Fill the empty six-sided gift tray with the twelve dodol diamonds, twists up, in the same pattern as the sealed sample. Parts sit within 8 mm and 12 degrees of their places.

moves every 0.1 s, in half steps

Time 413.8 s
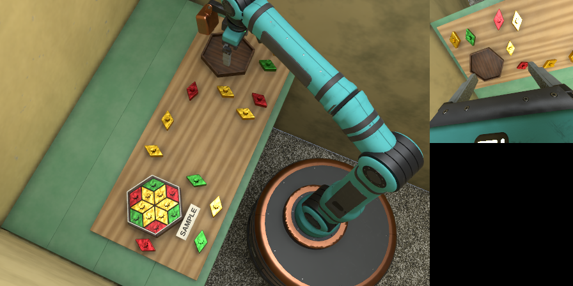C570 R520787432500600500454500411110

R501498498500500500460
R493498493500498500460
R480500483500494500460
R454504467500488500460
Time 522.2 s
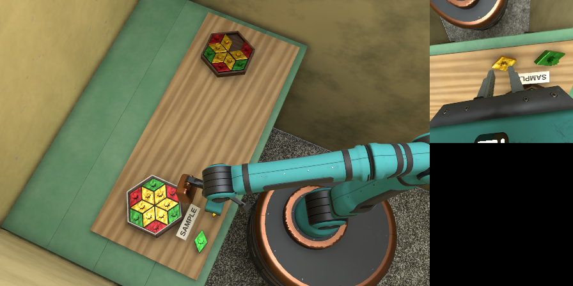C570 R506829322500600500470500405030

R498506492
hold
hold
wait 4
R503500502
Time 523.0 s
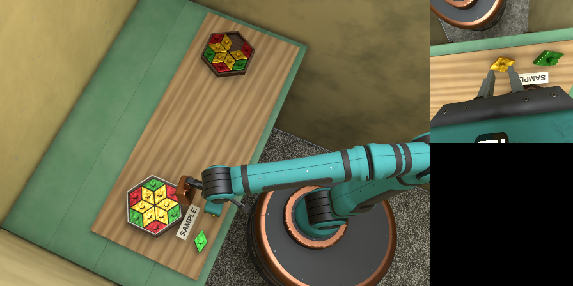C570 R506830322500600500470500405030

hold
hold
hold
hold
R499508497502498501500
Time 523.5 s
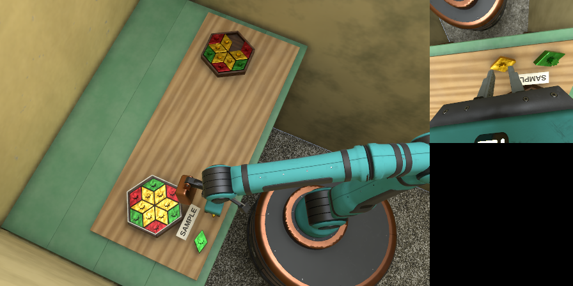C570 R506830322500600500470500405030

R499520497502496501500
R497532498500494500500
R498538499500494500500
R500534500500494500500
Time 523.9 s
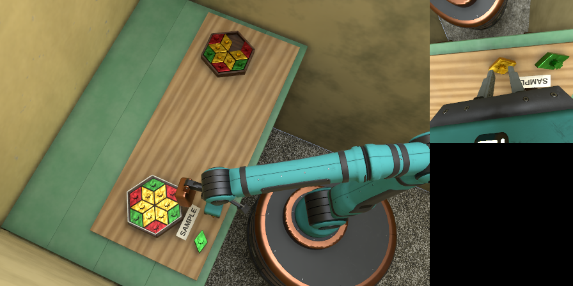C570 R506835322500600500472500404030

R501526498
R503514499
hold
hold
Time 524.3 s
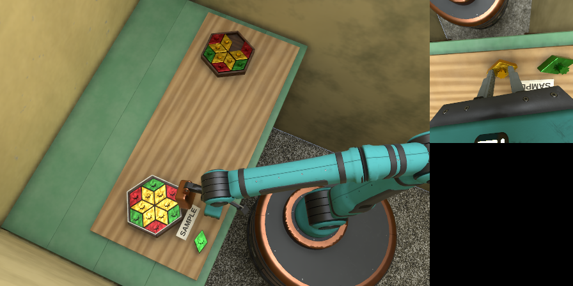C570 R506838322500600500474500403030

R503498499500500500481
hold
hold
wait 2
R500498500500500500497
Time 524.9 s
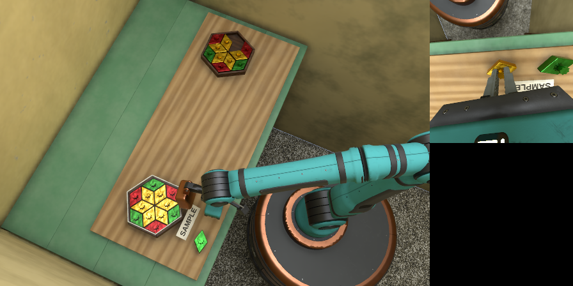C570 R506838322500600500474500403013

hold
hold
R503480499
R503460502
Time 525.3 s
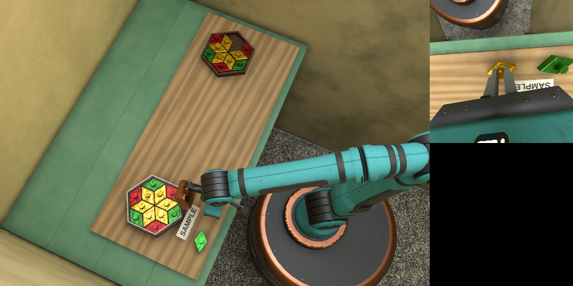C570 R506837322500600500474500403013

R504434517
R506420539500504500500
R511426575500510500500
R515442605500514500500
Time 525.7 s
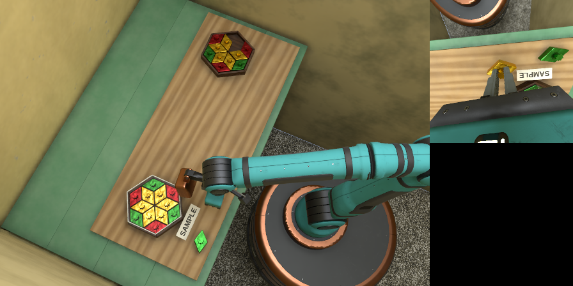C570 R506826329500600500471500404013

R519466626500516500500
R518482638500518500500
R521492642502518501500
R522496645503518499500
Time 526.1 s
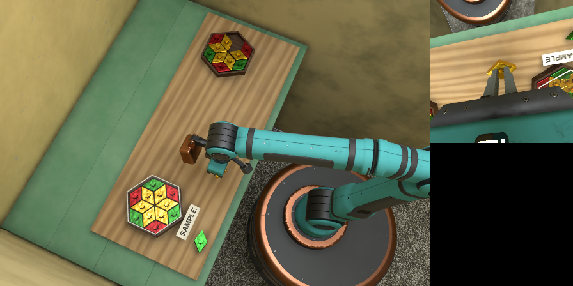C570 R509823351500600499462499408013

R522498645503518499500
R520498646503520499500
R520500646503520499500
R522500645503518499500
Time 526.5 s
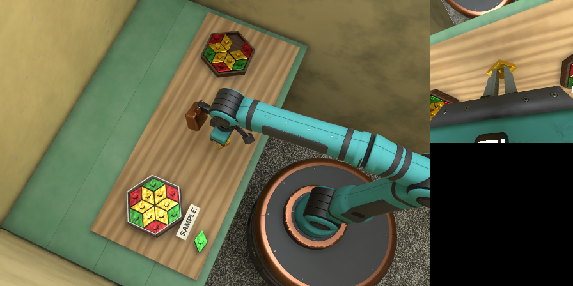C570 R512822372500600499453499412013

R522500645503518499500
R522498645503518499500
R520498646503518499500
R520500646503518499500
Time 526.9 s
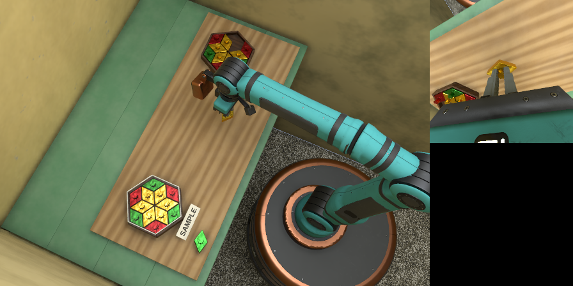C570 R516822399500600499443499418013

R520500646503518499500
R520500646503518499500
R520500644503520499500
R520498644503520499500
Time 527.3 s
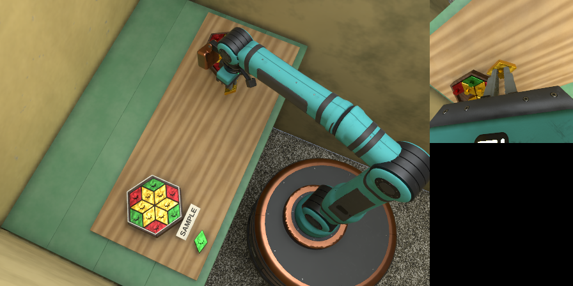C570 R519823422500600499434499425013

R520500644501518498500
R519500645501518498500
R519500645500518500500
R520502644502518501500
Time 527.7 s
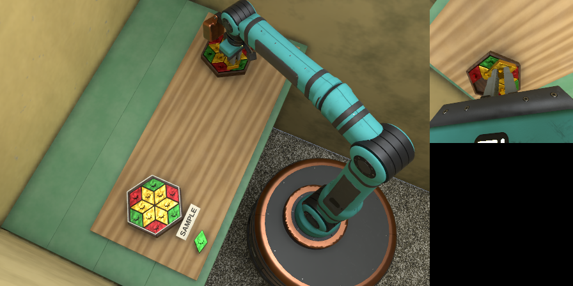C570 R521823443500600499428499431013

R519508634503518499500
R517518618503516499500
R512528587
R508536556501506498500
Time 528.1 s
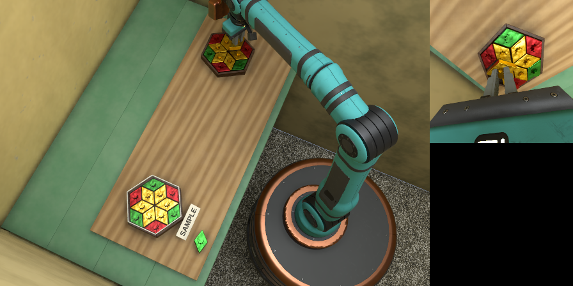C570 R524826465500600499421499438013

R505532526
R501522510
R500512500502502501500
R499506497
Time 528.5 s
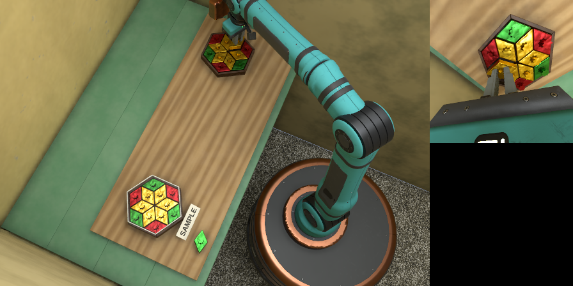C570 R525830467500600500421500439013

hold
R501500498
hold
hold
R499500497
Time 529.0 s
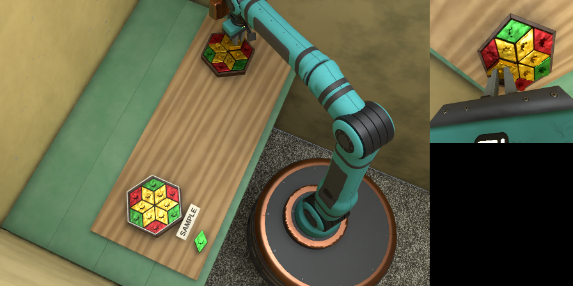C570 R525830467500600500421500439013

R499504497
R499508497
R499510497
R500512496
